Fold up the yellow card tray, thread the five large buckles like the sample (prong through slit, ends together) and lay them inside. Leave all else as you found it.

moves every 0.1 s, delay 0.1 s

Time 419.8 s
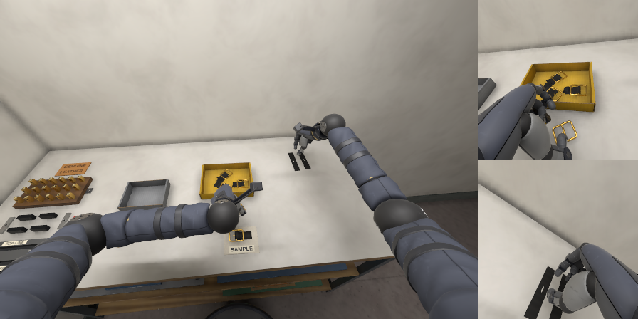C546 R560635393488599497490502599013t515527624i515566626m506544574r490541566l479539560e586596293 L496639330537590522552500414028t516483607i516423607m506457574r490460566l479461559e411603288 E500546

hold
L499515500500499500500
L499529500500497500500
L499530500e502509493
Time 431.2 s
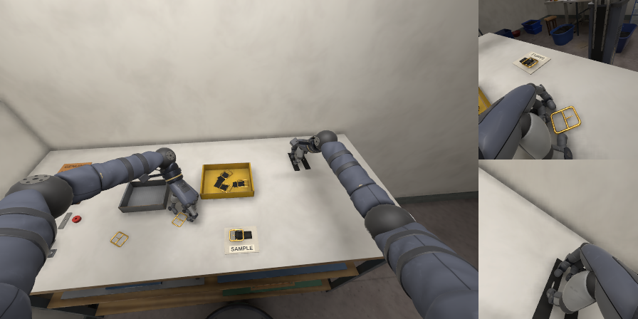C546 R560651394488599499490500599012t515527624i515565625m506544574r490541566l479539560e582600293 L446655324481591463411500546028t516483607i516424608m506456574r490460566l478461560e399579297 E500546

L500504500i500500499
Rt501502500i500498500 Lt500498500i500503500
Rt500510500i500496500 Lt500495500i500505500
hold
Rt500505500i500495500 Li501505500
Rt500505500i501494500 Li500504500
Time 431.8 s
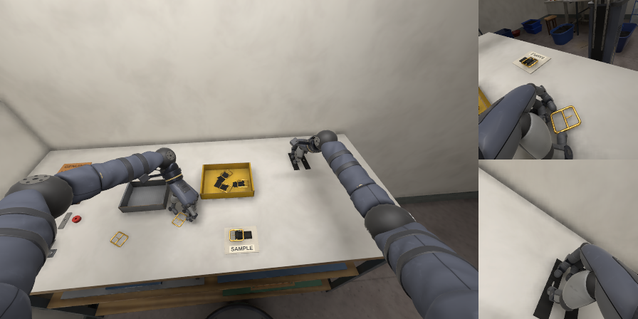C546 R560650394488599499490500599006t515532625i515564626m506544574r490541566l479539560e582600293 L446655324481591463411500546023t517480606i517428607m506456574r490460566l478461560e398579297 E500546

Rt500501500i500498500 Li500504500
Rt500506498i501493498m500500499l500500499 Lt499500500i500501500
R500509497t501510497i502488497m500500497r500500497l501500497 Lt499497499i501503499m500500499r500500499l500500498
Rt501511496i502487496 Lt499495499i501505498m500500497r500500497l501500497
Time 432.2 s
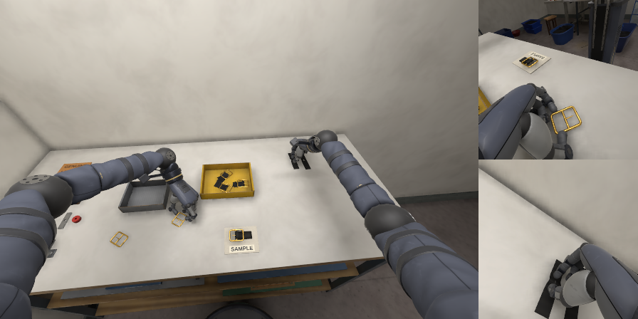C546 R560650394488599499490500599001t515536624i515561626m506544574r490541566l479539560e582600292 L446655324481591463411500546022t518480606i517430607m506456574r490460566l478461560e398579297 E500546

Rt501508498m500500497r500500497l501501497
Rm500500497r500500497l501501497 Lt499494498i501507498m500500497r500500497l501499497
Rm500500497 Lm500500497r500500497
Rm500500497r500500497l500500498 Lm500500497l500500498
